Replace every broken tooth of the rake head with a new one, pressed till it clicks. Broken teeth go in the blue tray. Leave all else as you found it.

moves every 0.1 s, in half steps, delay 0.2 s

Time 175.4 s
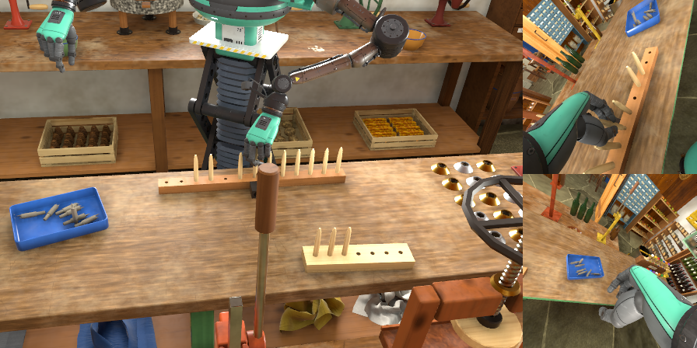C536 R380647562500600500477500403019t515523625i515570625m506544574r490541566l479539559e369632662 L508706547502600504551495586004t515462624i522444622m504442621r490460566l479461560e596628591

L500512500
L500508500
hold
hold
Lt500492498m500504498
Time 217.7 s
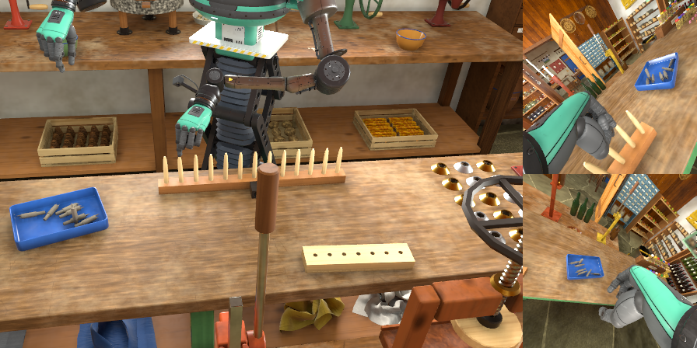C536 R380647562500600500477500403019t515523625i515570625m506544574r490541566l479539559e369632662 L456697539480594471529534589000t521456581i517452625m506456574r490459567l478462560e559655582

L502530500
hold
hold
L502510500
L506492501
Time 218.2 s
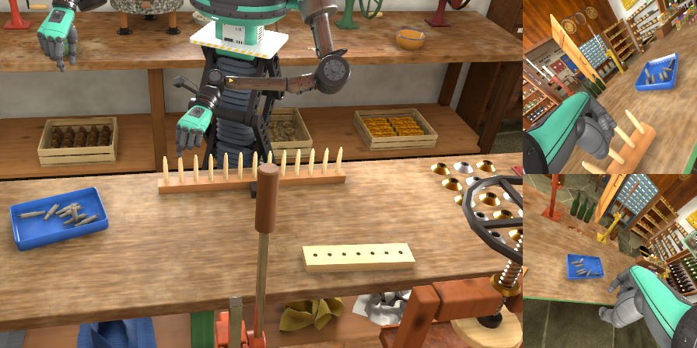C536 R380647562500600500477500403019t515523625i515570625m506544574r490541566l479539559e369632662 L456698539480593470529535589000t521456581i517453624m506456574r490459567l478462560e559655582

L529480504
L559472510
L583476518
L594486521e587456517
L594492519
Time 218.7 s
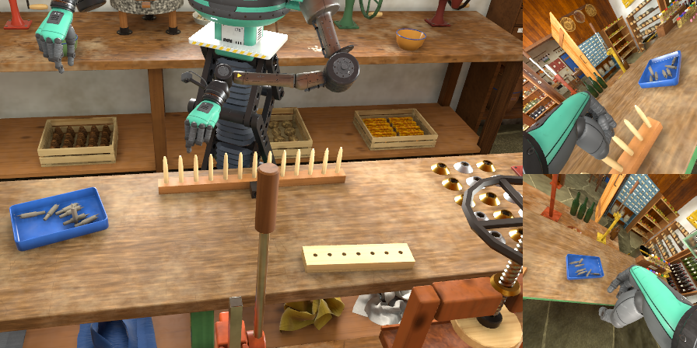C536 R380647561500600500477500403019t515523625i515570625m506544574r490541566l479539559e369632662 L465693540481594472530533590000t521456581i517452625m506456574r490459567l478462560e565652582

L585494515
L564496511
L542498508
L521498504
hold
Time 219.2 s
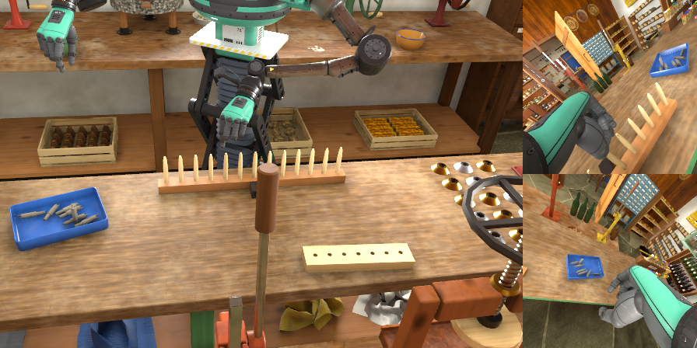C536 R380647562500600500477500403019t515523625i515570625m506544574r490541566l479539559e369632662 L486692544481594472530533590000t521456581i517452625m506456574r490459567l478462560e586640588

L500500500
hold
hold
L500514500
L500528500
L500530500502500498500
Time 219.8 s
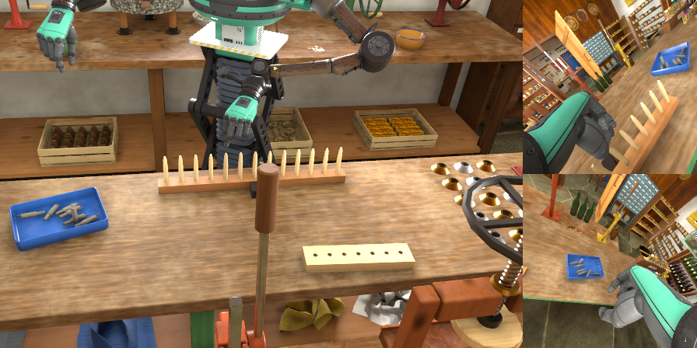C536 R380647562500600500477500403019t515523625i515570625m506544574r490541566l479539559e369632662 L488692544481594472529533590000t521456581i517452625m506456574r490459567l478462560e589638588

L500524500
L500520500500500500500
L500520500
L502526500
L502532500
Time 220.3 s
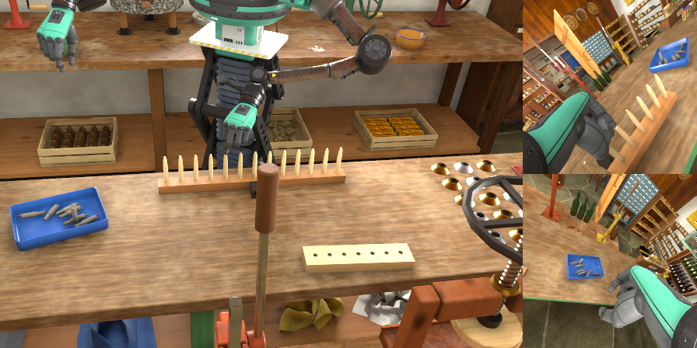C536 R380647562500600500477500403019t515523625i515570625m506544574r490541566l479539559e369632662 L487697544481594471530533590000t521456581i517452624m506456574r490459567l478462560e587641589

L502532500
Li500499500
hold
Li500500501
L504528501i500498501
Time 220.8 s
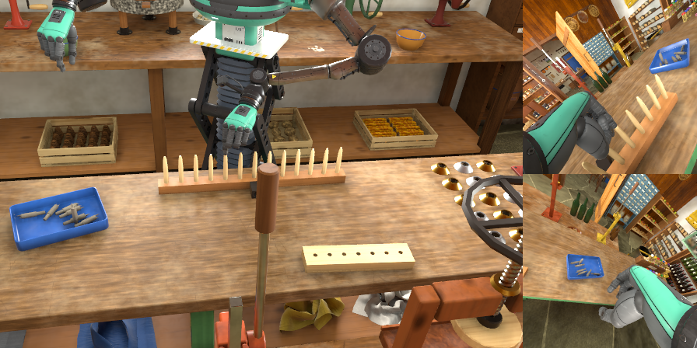C536 R380647562500600500477500403019t515523625i515570625m506544574r490541566l479539559e369632662 L487698544480593470529534589000t521456581i518454624m506456574r490459567l478462560e587641590

L505512503i500499501
L509494504i499497501
L528478507e525466501
L553468510
L577476515
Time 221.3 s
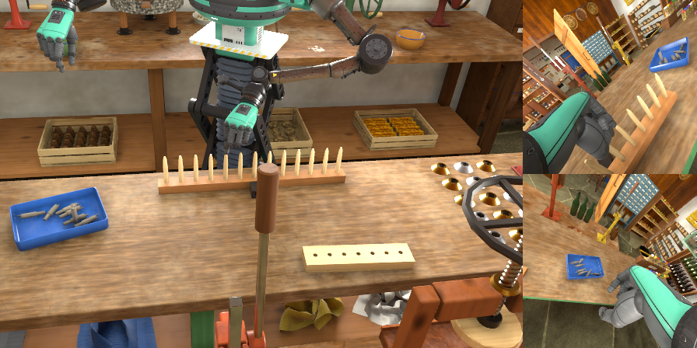C536 R380647562500600500477500403019t515523625i515570625m506544574r490541566l479539559e369632662 L489697544482594472530532590000t521456581i517452625m506456574r490459567l478462560e588640590

L586492519i500501500
L569506516
L545518509
L521524502
L504522499
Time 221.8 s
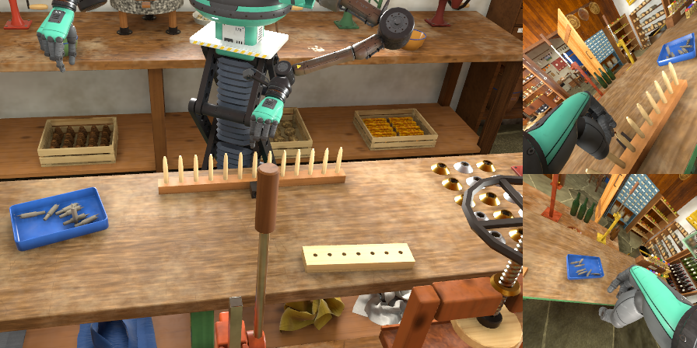C536 R380647562500600500477500403019t515523625i515570625m506544574r490541566l479539559e369632662 L507694548481594472530533590000t521456581i517452624m506456574r490459567l478462560e600623595

L498520500
L500520500500498500500
L502526500
L502532500
L502532500i500499500
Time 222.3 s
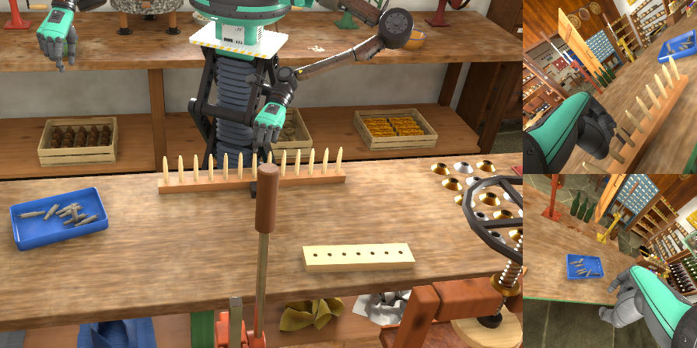C536 R380647562500600500477500403019t515523625i515570625m506544574r490541566l479539559e369632662 L508698548481594471529534590000t521456581i517453624m506456574r490459567l478462560e601624595

Li500499500
Li500501500
Li500499501
L504528501
L504512501
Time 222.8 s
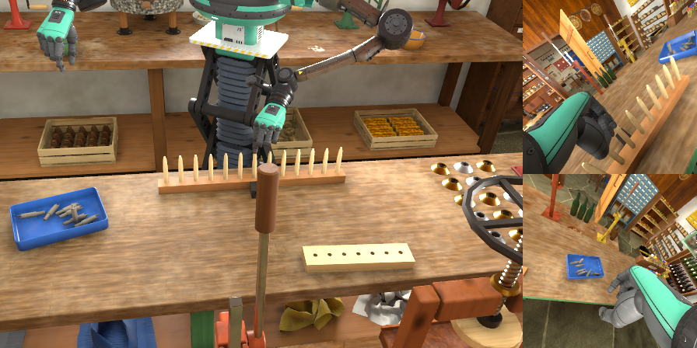C536 R380647562500600500477500403019t515523625i515570625m506544574r490541566l479539559e369632662 L508698547481593470529535589000t521456581i518454624m506456574r490459567l478462560e601624595

L506494501i499497501
L529480504
L557470509
L581476516
L592486522i500501500
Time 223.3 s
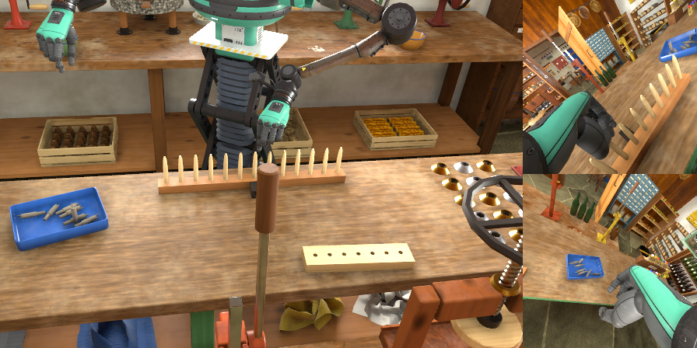C536 R380647561500600500477500403019t515523625i515570625m506544574r490541566l479539559e369632662 L512695548482594472529532590000t521456581i517451625m506456574r490459567l478462560e602620596

L594492521
L583494518
L564496511500502500500
L544498507
L524498505
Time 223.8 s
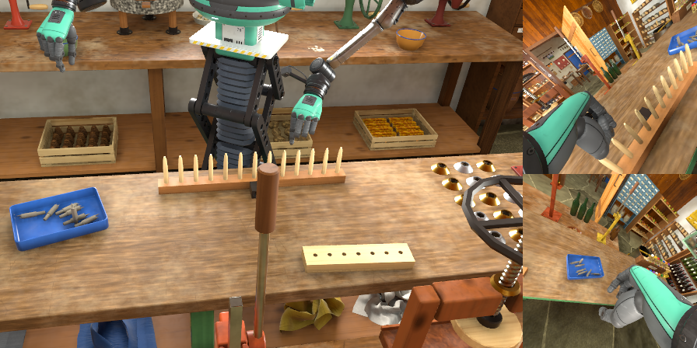C536 R380647562500600500477500403019t515523625i515570625m506544574r490541566l479539559e369632662 L535692553482594472529533590000t521456581i517452624m506456574r490459567l478462560e607594602

hold
L500500500
hold
hold
hold
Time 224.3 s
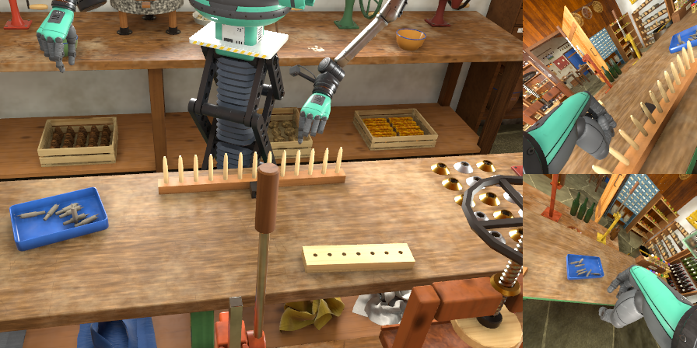C536 R380647562500600500477500403019t515523625i515570625m506544574r490541566l479539559e369632662 L539692553482594472530533590000t521456581i517452624m506456574r490459567l478462560e607589604

L500514500
L500528500
L500530500500498500500
L500524500
L500520500
L500520500
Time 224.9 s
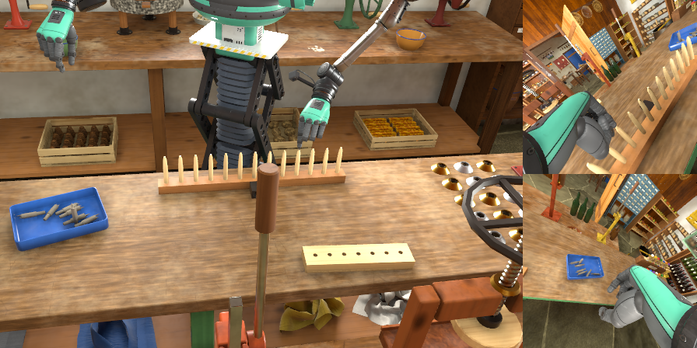C536 R380647562500600500477500403019t515523625i515570625m506544574r490541566l479539559e369632662 L539696553482594472529533590000t521456581i517452624m506456574r490459567l478462560e607593603

L502526500
L502530500
L502530502i500499500
L504530501
Li500498501
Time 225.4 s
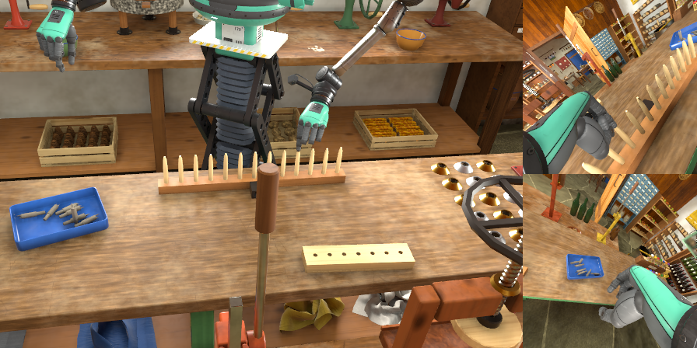C536 R380647562500600500477500403019t515523625i515570625m506544574r490541566l479539559e369632662 L539698553482594470529534589000t521456581i517454624m506456574r490459567l478462560e607596602

Li499496502
L503526504
L505510503i499497501
L509492502
L527476503i500499500
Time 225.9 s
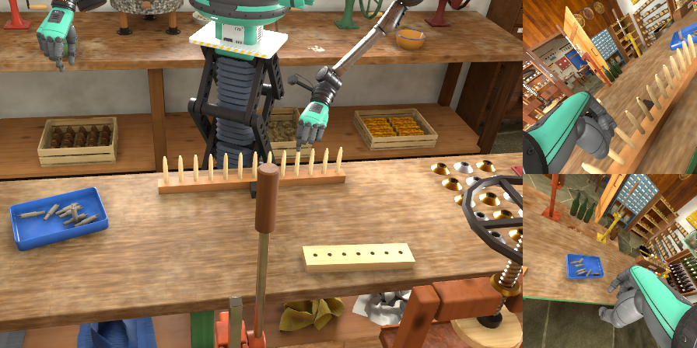C536 R380647562500600500477500403019t515523625i515570625m506544574r490541566l479539559e369632662 L539698553482594470529534589000t521456581i517453624m506456574r490459567l478462560e607596602

L545468509e499440523
L548484513i500499500
L541506510i500498501
L524520505i500498501
L508522500
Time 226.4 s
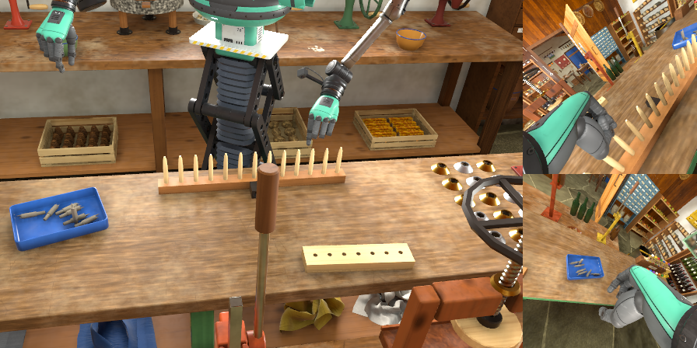C536 R380647561500600500477500403019t515523625i515570625m506544574r490541566l479539559e369632662 L547693554482594472529533590000t521456580i518454624m506456574r490459567l478462560e607586605

L500524498
L500522498
L500524502502500500500
L500528502i499499500
L502530500
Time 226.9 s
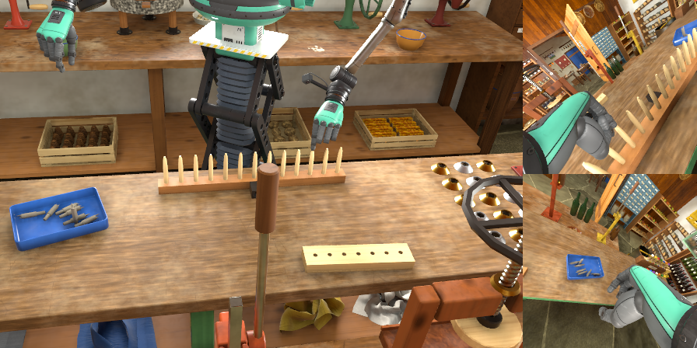C536 R380647562500600500477500403019t515523625i515570625m506544574r490541566l479539559e369632662 L550698554482594471529533590000t521456580i518453624m506456574r490459567l478462560e607589605

hold
Li499497501
hold
Li499496502
L503526504
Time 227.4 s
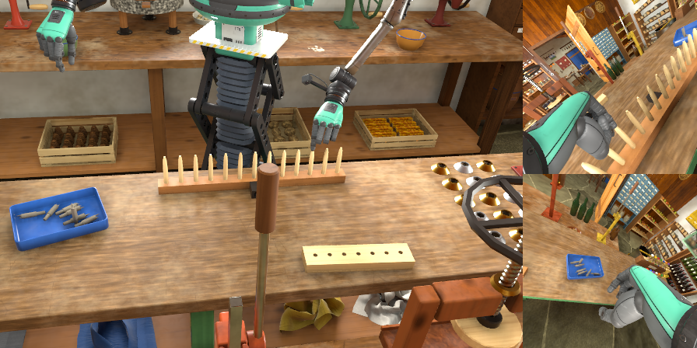C536 R380647562500600500477500403019t515523625i515570625m506544574r490541566l479539559e369632662 L549698554481594470529534590000t521456580i518454624m506456574r490459567l478462560e607590604

L503510504i499497501
L509492504
L529476504
L553466510i499497501
L573474518i500498501
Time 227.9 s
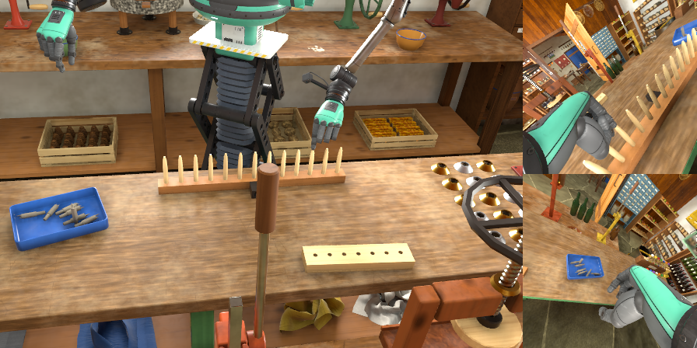C536 R380647562500600500477500403019t515523625i515570625m506544574r490541566l479539559e369632662 L550697555482594472529532590000t521456580i517453624m506456574r490459567l478462560e607588605

L582492520i500499500
L568508515i500501500
L547518509
L523522503
L506522499
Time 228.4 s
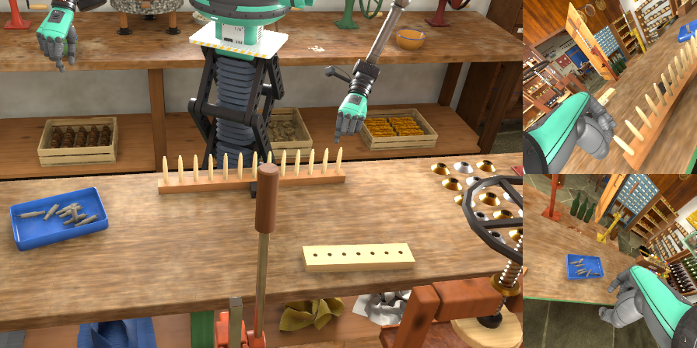C536 R380647562500600500477500403019t515523625i515570625m506544574r490541566l479539559e369632662 L568693558482594472529532590000t521456580i517452625m506456574r490459567l478462560e605577609

L500520498
L498520498i500501500
L500524500
L500530500
L502530502
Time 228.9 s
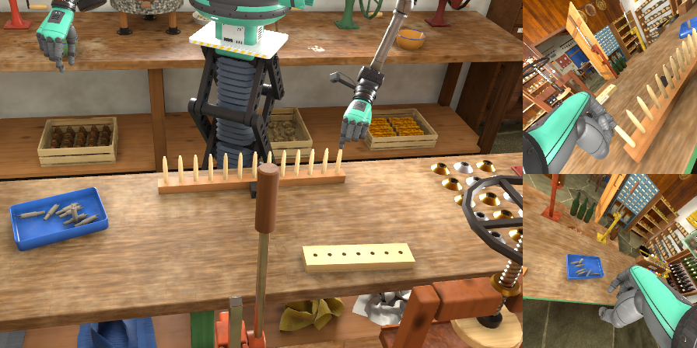C536 R380647562500600500477500403019t515523625i515570625m506544574r490541566l479539559e369632662 L570698558482594471529533590000t521456580i517452625m506456574r490459567l478462560e606581607

Li500498501
L502528502
Li500497501
L502526502i499497501
L502510502504498499500
L502486502504494499500
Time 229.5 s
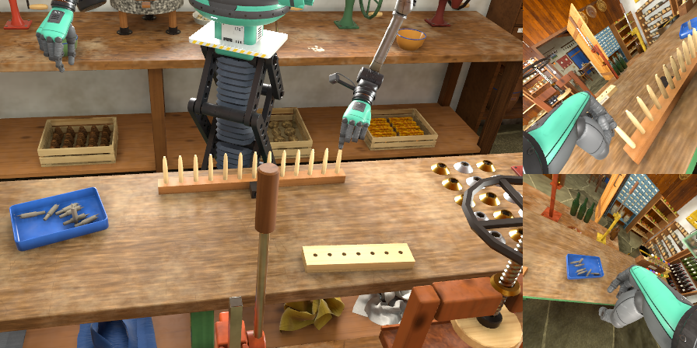C536 R380647562500600500477500403019t515523625i515570625m506544574r490541566l479539559e369632662 L570698558482594470529534590000t521456580i518454624m506456574r490459567l478462560e607582607

L500454498502488500500
L497424496500482500500
L496416501500476500500i500501500
L496424503500474500500
L498444500498478500500
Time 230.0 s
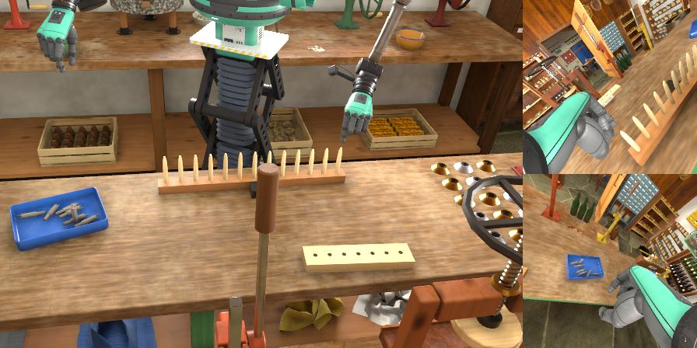C536 R380647561500600500477500403019t515523625i515570625m506544574r490541566l479539559e369632662 L571690558484594471521532592000t521456580i517451625m506456574r490459567l478462560e604573611

L500464500500484500500
L502484498500492500500
hold
L500500500
hold
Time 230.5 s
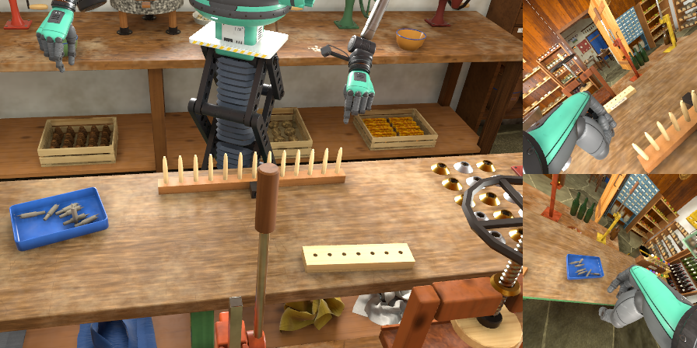C536 R380647562500600500477500403019t515523625i515570625m506544574r490541566l479539559e369632662 L570676558490594468505532595000t521456580i517452625m506456574r490459567l478462560e599561617

hold
hold
hold
hold
hold
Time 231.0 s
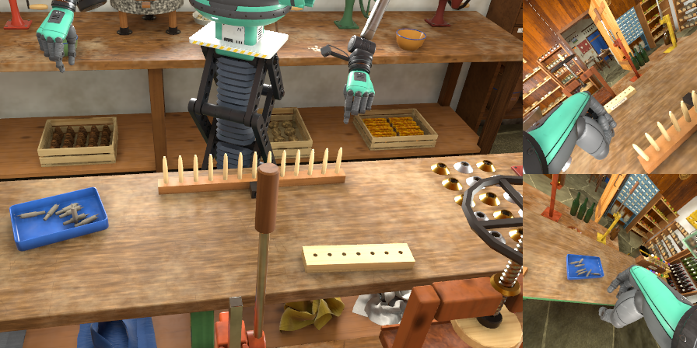C536 R380647562500600500477500403019t515523625i515570625m506544574r490541566l479539559e369632662 L570676558490594468505532594000t521456580i517452625m506456574r490459567l478462560e599561617

hold
hold
hold
hold
hold
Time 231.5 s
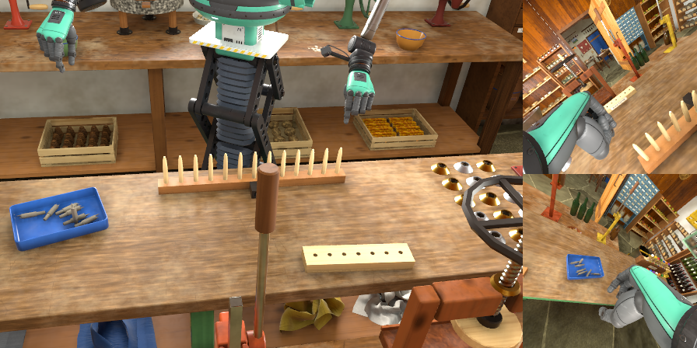C536 R380647562500600500477500403019t515523625i515570625m506544574r490541566l479539559e369632662 L570676558490594468505532594000t521456580i517452625m506456574r490459567l478462560e599561617

done
